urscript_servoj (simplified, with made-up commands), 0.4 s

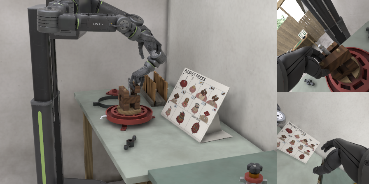R joints 84 90 -89 117 90 -34 4, 492 -330 450, 20 19 -96, 89 38 26, 59, tips 12 4 105, 20 75 105, 6 75 106, -9 34 55, -18 33 50. L joints 67 9 -104 63 122 -76 -112, 398 -20 199, -11 -5 -99, 90 41 -12, 22, tips 12 -21 104, 20 -56 105, 5 -56 106, -8 -36 47, -18 -35 43. Torso joints 920. Base. Camera 625 -2110 847, -10 95 -31, 99 11 1
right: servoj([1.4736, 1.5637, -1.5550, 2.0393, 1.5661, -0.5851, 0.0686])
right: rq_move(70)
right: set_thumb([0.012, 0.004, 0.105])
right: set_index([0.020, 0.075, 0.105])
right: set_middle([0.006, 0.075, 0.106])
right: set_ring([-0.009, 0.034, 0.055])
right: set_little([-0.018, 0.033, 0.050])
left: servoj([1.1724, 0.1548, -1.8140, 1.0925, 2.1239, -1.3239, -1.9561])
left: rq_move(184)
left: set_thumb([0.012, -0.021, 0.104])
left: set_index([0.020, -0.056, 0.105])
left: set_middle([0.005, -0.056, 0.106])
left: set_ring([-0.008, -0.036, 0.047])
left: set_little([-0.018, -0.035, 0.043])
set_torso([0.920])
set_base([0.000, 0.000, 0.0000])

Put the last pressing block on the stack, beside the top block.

right: servoj([1.4735, 1.5639, -1.5551, 2.0388, 1.5674, -0.5849, 0.0672])
right: rq_move(69)
right: set_little([-0.018, 0.033, 0.049])
left: servoj([1.1672, 0.1438, -1.8190, 1.0803, 2.1194, -1.3200, -1.9416])
left: rq_move(230)
left: set_thumb([0.015, -0.046, 0.095])
left: set_index([0.018, -0.044, 0.101])
left: set_middle([0.005, -0.044, 0.101])
left: set_ring([-0.009, -0.036, 0.047])
left: set_little([-0.018, -0.035, 0.042])
